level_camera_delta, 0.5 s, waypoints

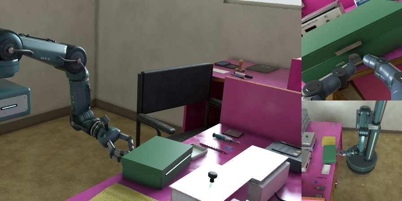R -34 533 1126, 78 19 -59, -62 35 -70, 16, tips 0 -2 119, 10 21 123, -10 36 123. Camera 571, 2 31 95, 100 -5 0

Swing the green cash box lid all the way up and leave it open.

R520501488500499500499t500500500i500500500m500500500
